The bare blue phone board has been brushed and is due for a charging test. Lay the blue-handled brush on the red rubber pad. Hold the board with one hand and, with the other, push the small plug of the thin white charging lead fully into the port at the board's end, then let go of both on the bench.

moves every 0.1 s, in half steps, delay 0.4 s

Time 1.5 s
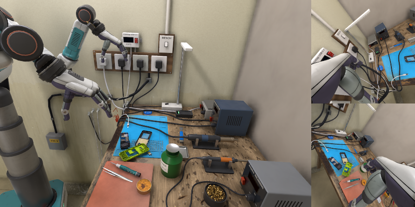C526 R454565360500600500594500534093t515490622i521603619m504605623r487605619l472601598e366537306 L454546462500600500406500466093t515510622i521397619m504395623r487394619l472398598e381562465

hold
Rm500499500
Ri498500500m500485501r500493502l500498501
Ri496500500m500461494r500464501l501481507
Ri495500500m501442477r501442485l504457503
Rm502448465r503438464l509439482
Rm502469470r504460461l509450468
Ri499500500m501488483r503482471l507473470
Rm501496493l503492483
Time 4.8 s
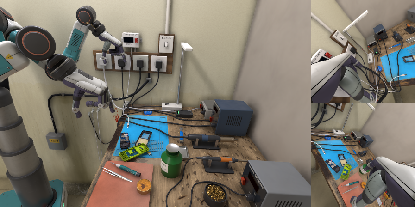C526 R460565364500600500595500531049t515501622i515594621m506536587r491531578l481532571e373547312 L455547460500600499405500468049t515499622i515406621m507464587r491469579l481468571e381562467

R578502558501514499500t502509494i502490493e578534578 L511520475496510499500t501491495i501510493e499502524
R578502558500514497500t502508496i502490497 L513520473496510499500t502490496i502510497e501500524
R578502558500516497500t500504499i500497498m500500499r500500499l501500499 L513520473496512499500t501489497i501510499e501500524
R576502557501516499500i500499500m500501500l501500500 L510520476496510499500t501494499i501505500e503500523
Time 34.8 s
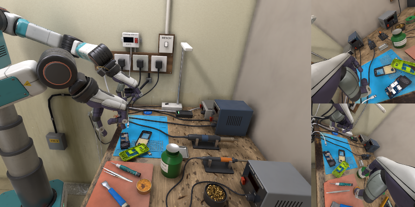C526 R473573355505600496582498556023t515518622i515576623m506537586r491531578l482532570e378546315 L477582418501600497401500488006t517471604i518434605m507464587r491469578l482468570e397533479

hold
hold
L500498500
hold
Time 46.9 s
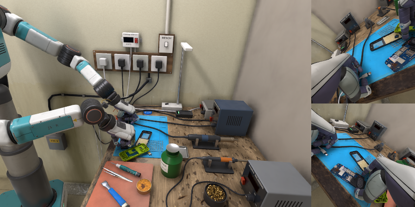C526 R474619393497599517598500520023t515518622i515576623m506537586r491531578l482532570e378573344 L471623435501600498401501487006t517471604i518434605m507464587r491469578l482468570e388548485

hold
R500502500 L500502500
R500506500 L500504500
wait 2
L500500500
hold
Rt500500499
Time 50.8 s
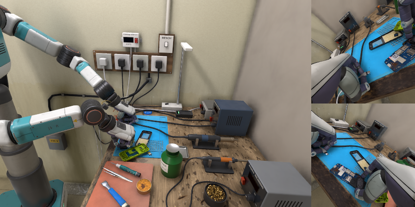C526 R474619393496599517598500520016t515518622i515567623m507533577r492529570l483530561e378573344 L472625435500600498401500487000t518464603i519443603m507466583r492470575l483469566e388549484

Lm500501496r500501496l500500498
hold
hold
Lm500499498r500500497
hold
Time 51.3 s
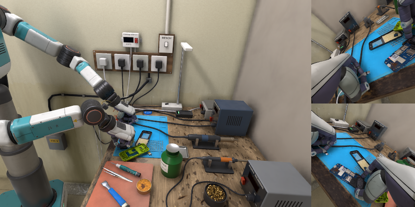C526 R474619393496599517598500520017t515518622i515567623m507533573r492529566l483531559e378573344 L471624435500600498401500487000t518463603i519443603m507468577r492471569l483469560e388549484

hold
L500496500
L500492497
L500488494
L500486492
L500488492
L500490492
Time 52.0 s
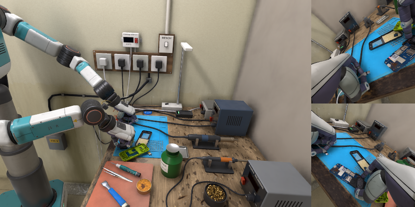C526 R474619393496599517598500520017t515518622i515567623m507533573r492529566l483531558e378573344 L471624435500600498401500487000t518463604i519442603m507467573r492472567l483470559e388549484

hold
hold
L500500500
hold
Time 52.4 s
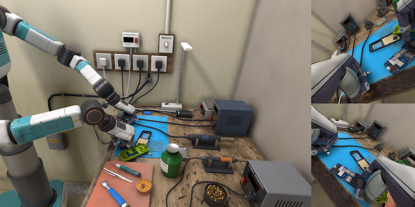C526 R474619393496599517598500520017t515518622i515567623m507533573r492529566l483531558e378573344 L472622433500600498401500487000t518463604i519443603m507467573r492472567l483470559e388548484

Rt501514497i501489498m500500501l501500502 Lt499496497i501506497r500499498
R499502501t503526493i504477494m500500502r500501500 Lt500490494i502512493m500500501r500499499l501499502
R500504500t504538486i506465487m500500501r500500499 Lt501484489i504517488l501499501
R500504500t505539484i507463485m500500499r500500497l501500500 L499498499499500501500t502482488i503517487m500500499r499500497l501500500
Rt505540484i506462485m500500497l501500499 Lt503480486i502516488m500500497l500500499
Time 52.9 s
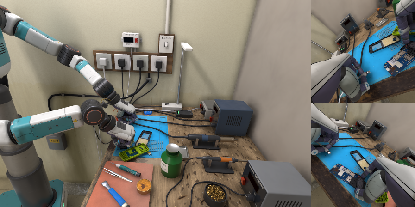C526 R474619393496599517598500520017t515518622i515567623m507533573r492529566l483531558e378573344 L472621433500600498401500487000t518463604i519443603m507467573r492472567l483470559e389548484

Rt504539485i506463485m500500497 L500498500500498503500t504479484i503514490l500500499
R500504500500500497500l500500499 Li503513491r500500497
R499502501501500493500m500500498 L500498497500498503500m500500499l501500500
R497500503503500489500
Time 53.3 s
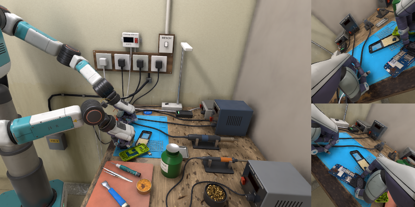C526 R474619393496599517598500520015t515519622i516566623m507533574r492529567l483531559e378573344 L471621432500600498401500487000t516463604i520447601m507467574r492471567l483469559e389548484

R497498506503500483500 L500498497500500503500
R497498506504500479500 L500498500500498503500
R494496506506500477500 L500498500500498503500
R494496506506500475500t507539484r499500498 L499498499
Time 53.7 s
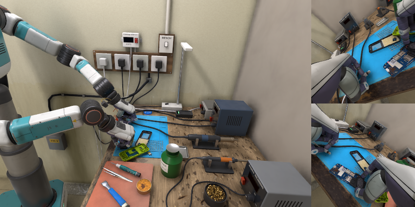C526 R474619393498599517598498520015t515520622i515566623m507533571r492529565l483531557e377574344 L471621432498600498401498486000t517462605i520447601m507467571r492471565l483469557e389547483

R494494508506500472500 L500498497499500501500t504479482i503513491m500500499l501500500
R494494508506500472500
R494496506506500475500 L499498499500498503500
R494496506504502476500
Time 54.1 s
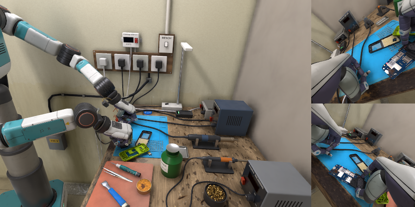C526 R474618394512597520597484520015t513520622i515566623m507533570r492529564l483531557e371576343 L471621432496600497401496485000t517462605i520447601m507467571r492471564l483469557e389547482

R493498504504500476500
R494498503504500479500
R496500499504500482500 Lt504479481i503513492
R496500499503500486500 L500498500499500501500
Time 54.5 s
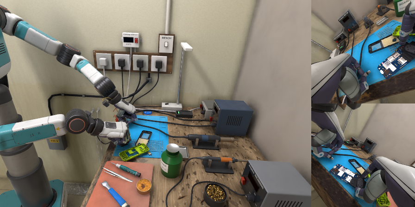C526 R473617396531592524592465519015t515520622i515566623m507533570r492529564l483531557e362578345 L471621432495600497401494484000t517462605i520447602m507467570r492471564l483469557e389547481

R497500500501500493500
hold
L500500500
Lt504479479i503512492
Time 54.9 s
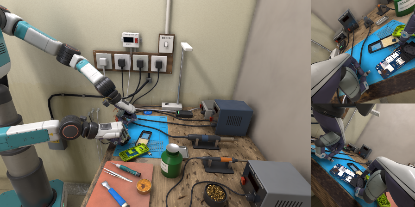C526 R473616396545585526585450518015t516520622i515567623m507533570r492529564l483531557e356581347 L471620431494600497402494484000t517462605i520447602m507467570r492471564l483469556e389546481

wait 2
R500502500501500496500 L497500500499500504500
R497502500501500493500 L494500497494502508500i502512493e504492501
R497502500501500493500 L492498497492504511500
R497504500503500492500 L490498499490504516500
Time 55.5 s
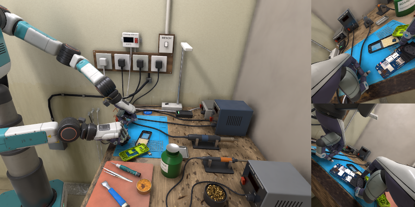C526 R473616396548584527583447517014t516520622i515567623m507533570r492529564l483531557e354581348 L471620431494600496402493484000t517462605i520447602m507467570r492471564l483469556e389546481

R497504500501500493500 L490500496487506518500
R499504499501500496500 L490502493487506518500
L490502493489504517500
L492500492491504514500t504478478i502511494
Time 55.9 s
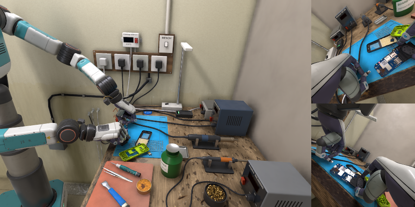C526 R472616396551582527581444517014t516520622i515567623m507533570r492529564l483531557e353581348 L470620431488599493402487485000t517462605i520447602m507467570r492471564l483469556e390545482

Rt503538485i507461485r500500499 L496500490494502508500
L499500490496500504500
L501498493
L500498497
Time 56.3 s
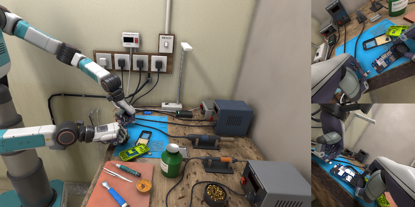C526 R472616396554579528579441517014t516521622i515567623m507533570r492529564l483531557e352581349 L467621429475595485404473491000t517462605i520447602m507467570r492471564l483469556e390545480

Lt505478477i502511495
hold
hold
hold
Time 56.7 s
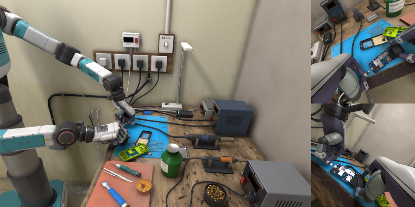C526 R472616396554579528579441517014t516521622i515567623m507533570r492529564l483531557e352581349 L466620427470594482405469493000t516462605i520447602m507467570r492471564l483469556e391545478

hold
L501500501
L501502501i502510496
hold
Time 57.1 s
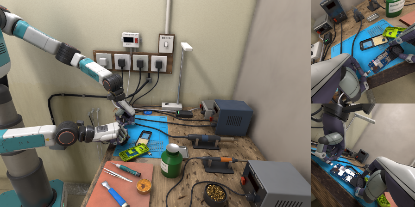C526 R472616396554579528579441517014t516521622i515567623m507533570r492529564l483531557e352581349 L466620427470594482405469493000t517462605i520447602m507467570r492471564l483469556e391545478

hold
hold
L500498497501500501500
L503498494503498503500t505477476
L503498494503498503500
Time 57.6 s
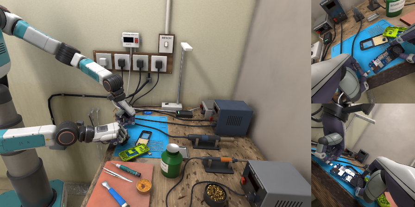C526 R472616396554579528579441517014t516521622i515567623m507533570r492529564l483531557e352581349 L466621427470594482405469493000t517462605i520447602m507467570r492471564l483469556e390545478

L503498494
hold
hold
hold
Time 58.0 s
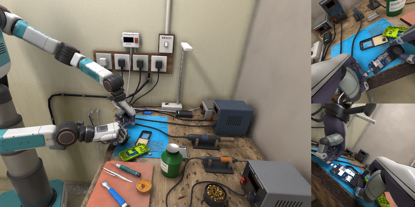C526 R472616396554579528579441517014t516521622i515567623m507533570r492529564l483531557e352581349 L467621427469594483406467492000t517462605i520447602m507467570r492471564l483469556e391544476

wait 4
L500500497
hold
L500500497
L500500497
L501500496
hold
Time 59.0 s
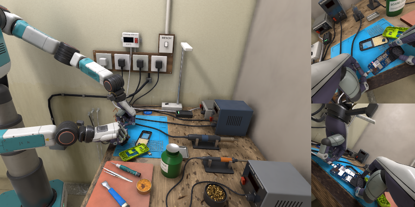C526 R472616396554579528579441517014t516521622i515567623m507533570r492529564l483531557e352581349 L467620426469593483406467491000t517462605i520447602m507467570r492471564l483469556e391544474

L501498496
hold
hold
L499500496
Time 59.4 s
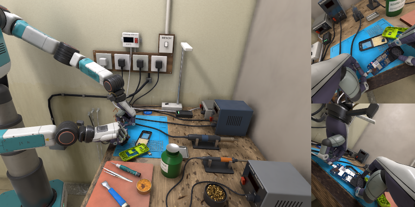C526 R472616396554579528579441517014t516521622i515567623m507533570r492529564l483531557e352581349 L467621426469594483406467491000t516462605i520447602m507467570r492471564l483469556e391544473

hold
hold
hold
L500498500
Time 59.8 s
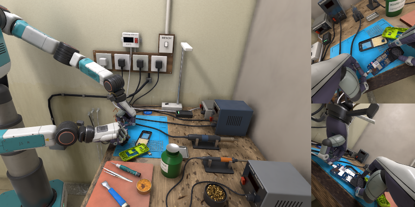C526 R472616396554579528579441516014t516521622i515567623m507533570r492529564l483531557e352581349 L467621425469593483406467491000t516462605i520447602m507467570r492471564l483469556e391543473

L500498503
L500500503501498501500
L500500503
hold
hold
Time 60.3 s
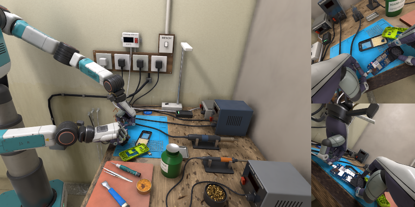C526 R472616396554579528579441516014t515521622i515567623m507533570r492529564l483531557e352581349 L467621425469593483406467492000t516462605i520447602m507467570r492471564l483469556e391544473

hold
hold
L499500501497500497500
L499502501496498496500
L497502500496496496500
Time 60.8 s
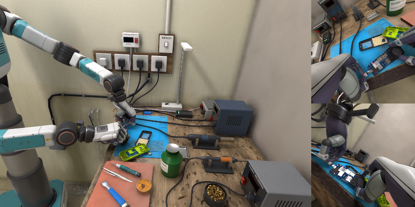C526 R472616396554579528579441517014t515521622i515567623m507533570r492529564l483531557e352581349 L467621426468593483406467491000t516462605i520447602m507467570r492471564l483469556e391543473

L497502500
hold
L499500499
hold
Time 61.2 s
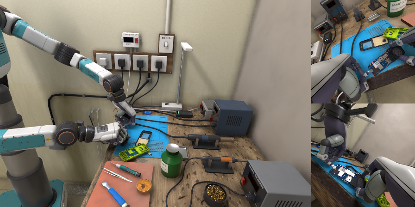C526 R472616396554579528579441517014t514521622i515567623m507533570r492529564l483531557e352581349 L467621426471594481406468490000t516462605i520447602m507467570r492471564l483469556e391544475

hold
hold
hold
L501500499
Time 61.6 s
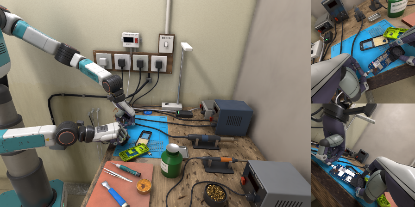C526 R472616396554579528579441517014t515521622i515567623m507533570r492529564l483531557e352581349 L467621426471594480405469490000t516462605i520447602m507467570r492471564l483469556e390545476

L500500497
L500498497
hold
L501500499
L500500497
L500500497
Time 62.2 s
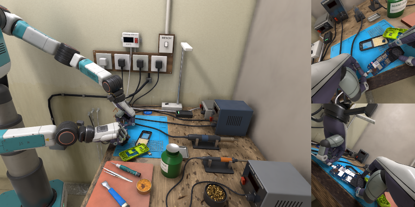C526 R472616396554579529579441517014t515521622i515567623m507533570r492529564l483531557e352581349 L467621425471594480405469490000t516462605i520447602m507467570r492471564l483469556e390545476

L500500497
hold
hold
hold
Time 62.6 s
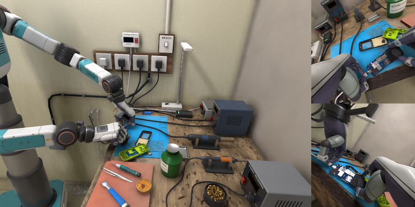C526 R472616396554579529579441517014t515521622i515567623m507533570r492529564l483531557e352581349 L467621425471594480405469490000t516462605i520447602m507467570r492471564l483469556e390545475

hold
R499506501 L500498497
L501498496
R499508504 L501500493
L500500492
R499510507500500500500 L501498490
L501498490
hold
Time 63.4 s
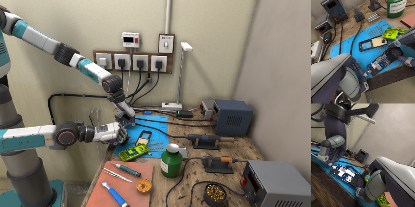C526 R472616396554579528579440517014t515521622i515567623m507533570r492529564l483531557e352581349 L467621425471594480406469490000t516462605i520447602m507467570r492471564l483469556e390545475

R499512507500500500500 L501498490497500500500
hold
hold
R500510503 L500496492
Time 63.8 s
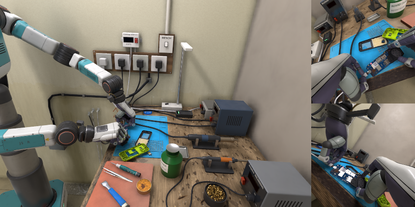C526 R472616397554579528579440516014t514521622i515567623m507533570r492529564l483531557e352582349 L467621425471594481406469489000t516462605i520447602m507467570r492471564l483469556e390545474

R500510500t507537485i508460484 L499496496
R500510500 L499498499
R501508499 L499498501
R500508497 L500498503
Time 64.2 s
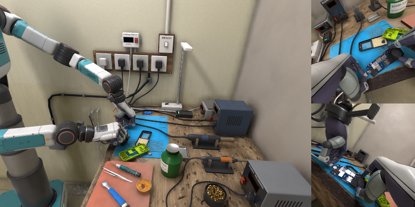C526 R472616397554579528579440516014t513521621i515568623m507533570r492529564l483531557e352582350 L467622425471594480406469489000t516462605i520447602m507467570r492471564l483469556e390545474

R500508497 L500500506
hold
hold
hold
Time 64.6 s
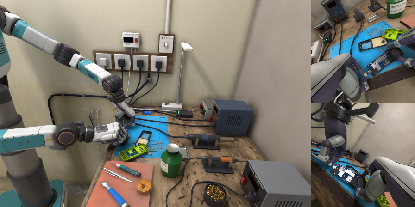C526 R472616396554579528578440517014t515521622i515567623m507533570r492529564l483531557e352581349 L467621425471594479406469490000t517462605i520447602m507467570r492471564l483469556e390545475

R500506500 L501500501t503486489i501505498r500500499
R500504500 L501500499t499500500i500500501r500500499l499500500
Lt500501500i500499500r499500500l499500500
L500500500r499500500l501500500
Lt500501500i499499500r500500501l501500500
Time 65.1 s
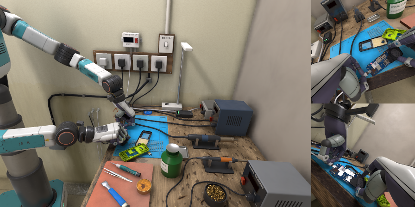C526 R472616396554579528578440517014t515521622i515567623m507533570r492529564l483531557e352581349 L467621425471594479406469490000t517462605i520447602m507467570r492471564l483469556e390545475

Lt500502500i499498500r501500500
L501492501t500506499i499495501m500500501r500500501l500500501
L504482504t501508500i498488502m500498505r500500503l500500506
R501502499499500507500 L506468503t500509499i498486503m500499510r499499509l500501507
R503500500497500514500 L503460500t501505499i499491502m500500510l500499507e511480520
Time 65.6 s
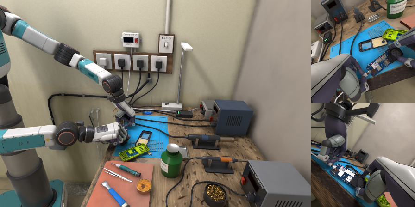C526 R472616396554579528578440517014t515521622i515567623m507533570r492529564l483531557e352581349 L467621425471594479406469490000t517464605i520446602m507467570r492471564l483469556e390545475

R504500499499502518500 L499456496m499498509l500499504
R504500499496502521500 L492456492t501499500m499497508r500499503l500499503
R503500500494500525500t503537485 L490462490t500499500r500499503l500499502
R504502501496500527500 L492470492r500498504l500499506
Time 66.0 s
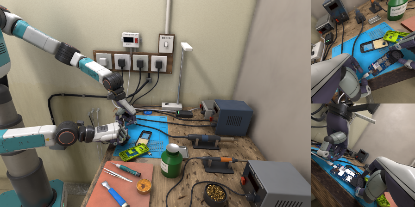C526 R472616396553580528580442517014t516521622i515567623m507533570r492529564l483531557e353581348 L468617425471594479406469490006t517471605i518435604m507466574r492471568l482470560e391544477

R506502500494500528500 L494480494
R506502500494500528500 L496486496m500500501
R506504500494500528500 L497492497
R506504500494500528500
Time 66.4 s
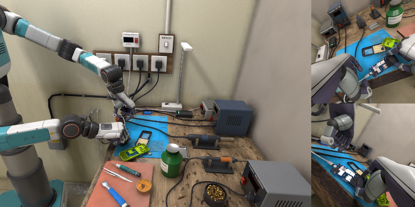C526 R473617396539589525588457518014t516521622i515567623m507533570r492529564l483531557e358580346 L467608424472594479405469490010t518473604i518431605m506464585r492470575l482469565e393540482

R504502501496500527500 L499500499
R503502500496500524500
R503502500496500518500
R501502501497500514500
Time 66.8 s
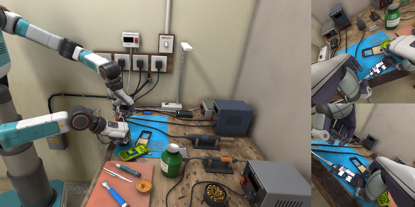C526 R473618396518596521595477519014t516521622i515567623m507533570r492529564l483531557e367577345 L466605423471594479406469490010t517473604i518431605m506464587r492468578l482468570e393539483

R500500500499500510500
hold
R500498500
hold
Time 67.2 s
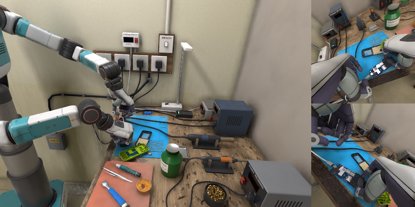C526 R473619396501598517598496520014t516521622i515567623m507533570r492529564l483531557e376575345 L466605422471594479406469490010t517473604i518431605m506464587r492468578l482468570e393539483

hold
R500502500
R500504500
hold
R500502500
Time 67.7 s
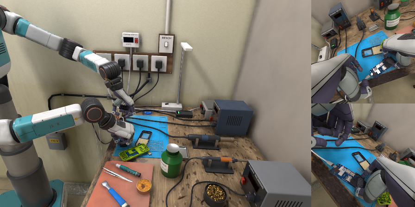C526 R473619396496599517598500520014t516521622i515567623m507533570r492529564l483531557e378574346 L466605422471594479406469490010t517473604i518431605m506464587r492468578l482468570e393539483

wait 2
Rt501520495i503479495
Rt500499500i500499500r500500501
Ri500501500r500501500
Rr500500499
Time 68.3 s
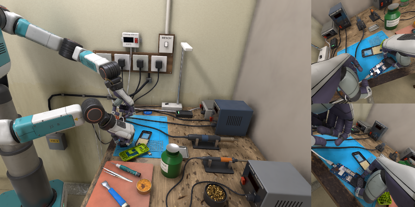C526 R474619396496599517598500520015t516520622i515567623m507533570r492529564l483531557e378574346 L466605422471594479406469490010t517473604i518431605m506464587r492468578l482468570e393539483

R497502500t500500499i500501500r500500499
Rt500499500i500501500
Rt500496500i500505500m500500501r500500501l500500501
Rt500494500i500510499m500502505r500500505l500500502
Rt500491500i500512499m500501510r499501510l500500505
Rt499492501i500507500m500502512l500500507
Rr499502508l500500510
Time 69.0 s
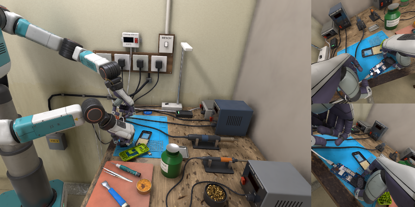C526 R474619396496599517598500520018t516518621i515570623m507533570r492529564l483531557e378574346 L466605422471594479406469490010t517473604i518431605m506464587r492468578l482468570e393539483

Rm499502507l500501509
Ri500499500m499501503r500501503
Rt499498500m500501503
Rm500501502l500501502
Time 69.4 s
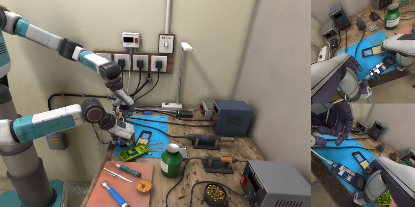C526 R474619396496599517598500520031t516512621i515581623m507534581r491530574l483531563e378574346 L466605422471594479406469490010t517473604i518431605m506464587r492468578l482468570e393539483

Rt499499500
hold
Rt499500500
Rt499501500
hold
Rt499502500
hold
Rt499502499
Rt499502499
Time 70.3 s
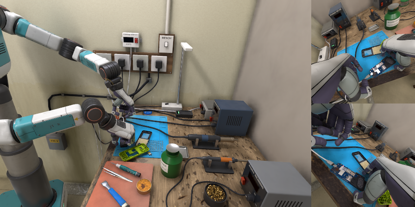C526 R473619396496599517598500520031t515512622i515580623m506536587r491531578l482532570e378574346 L466605422471594479406469490010t517473604i518431605m506464587r492468578l482468570e393539483

hold
Rt500502500
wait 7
R497500500
R496498499t499500500
R496498499t500499500
R497492500t500498500
R497480500t500498501
R497466497t500499501
